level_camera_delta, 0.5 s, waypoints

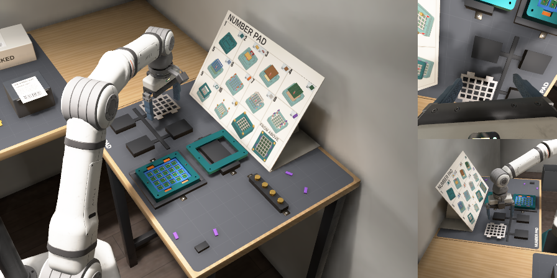R -134 917 1113, 0 100 -1, -60 -1 -80, 110. Camera 985, 0 69 73, 100 0 0

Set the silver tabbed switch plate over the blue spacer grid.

R496533532501538500499
